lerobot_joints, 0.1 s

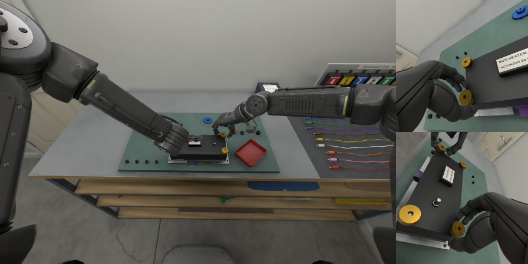R joints 102 39 -123 96 115 -31 -29, 532 -102 90, 0 -2 -100, 36 93 -1, 32, tips 13 17 105, 20 62 106, 5 61 105, -8 34 51, -18 33 46. L joints 119 14 -138 123 63 -67 139, 458 98 92, -1 1 -100, -90 -43 0, 33, tips 13 -17 104, 20 -62 106, 5 -62 105, -8 -34 51, -18 -34 46. Torso joints 743. Base. Head 0 49. Camera 132 0 561, 66 0 -75, 0 -100 0
{"right_j1.pos": 102.2, "right_j2.pos": 39.4, "right_j3.pos": -122.7, "right_j4.pos": 96.2, "right_j5.pos": 115.5, "right_j6.pos": -30.5, "right_j7.pos": -29.2, "right_grip.pos": 40, "right_thumb_x.pos": 12.8, "right_thumb_y.pos": 16.7, "right_thumb_z.pos": 104.6, "right_index_x.pos": 20.0, "right_index_y.pos": 62.1, "right_index_z.pos": 105.8, "right_middle_x.pos": 4.8, "right_middle_y.pos": 61.0, "right_middle_z.pos": 104.7, "right_ring_x.pos": -8.2, "right_ring_y.pos": 34.3, "right_ring_z.pos": 51.5, "right_little_x.pos": -18.4, "right_little_y.pos": 33.4, "right_little_z.pos": 46.5, "left_j1.pos": 119.1, "left_j2.pos": 14.2, "left_j3.pos": -138.2, "left_j4.pos": 122.8, "left_j5.pos": 62.6, "left_j6.pos": -67.2, "left_j7.pos": 139.2, "left_grip.pos": 41, "left_thumb_x.pos": 12.7, "left_thumb_y.pos": -16.9, "left_thumb_z.pos": 104.3, "left_index_x.pos": 20.5, "left_index_y.pos": -61.9, "left_index_z.pos": 105.6, "left_middle_x.pos": 5.5, "left_middle_y.pos": -62.5, "left_middle_z.pos": 105.3, "left_ring_x.pos": -8.4, "left_ring_y.pos": -34.2, "left_ring_z.pos": 51.1, "left_little_x.pos": -18.4, "left_little_y.pos": -33.6, "left_little_z.pos": 46.4, "t1.pos": 743.4, "forward.pos": 0.0, "left.pos": 0.0, "turn_left.pos": 0.0, "pan.pos": 0.1, "tilt.pos": 48.7}

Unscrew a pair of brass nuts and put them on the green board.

{"right_j1.pos": 115.2, "right_j2.pos": 31.9, "right_j3.pos": -141.3, "right_j4.pos": 103.1, "right_j5.pos": 98.0, "right_j6.pos": -14.2, "right_j7.pos": 11.1, "right_grip.pos": 40, "right_thumb_x.pos": 13.0, "right_thumb_y.pos": 16.8, "right_thumb_z.pos": 104.6, "right_index_x.pos": 20.5, "right_index_y.pos": 61.8, "right_index_z.pos": 105.8, "right_middle_x.pos": 4.7, "right_middle_y.pos": 61.1, "right_middle_z.pos": 104.7, "right_ring_x.pos": -8.2, "right_ring_y.pos": 34.3, "right_ring_z.pos": 53.4, "right_little_x.pos": -18.3, "right_little_y.pos": 33.6, "right_little_z.pos": 47.8, "left_j1.pos": 117.7, "left_j2.pos": 22.3, "left_j3.pos": -137.9, "left_j4.pos": 126.7, "left_j5.pos": 50.1, "left_j6.pos": -62.2, "left_j7.pos": 126.2, "left_grip.pos": 41, "left_thumb_x.pos": 12.4, "left_thumb_y.pos": -17.0, "left_thumb_z.pos": 104.3, "left_index_x.pos": 20.4, "left_index_y.pos": -62.0, "left_index_z.pos": 105.5, "left_middle_x.pos": 5.5, "left_middle_y.pos": -62.1, "left_middle_z.pos": 105.3, "left_ring_x.pos": -8.4, "left_ring_y.pos": -34.1, "left_ring_z.pos": 53.0, "left_little_x.pos": -17.3, "left_little_y.pos": -32.5, "left_little_z.pos": 48.3, "t1.pos": 743.0, "forward.pos": -0.1, "left.pos": -0.1, "turn_left.pos": 0.0, "pan.pos": 0.0, "tilt.pos": 48.7}
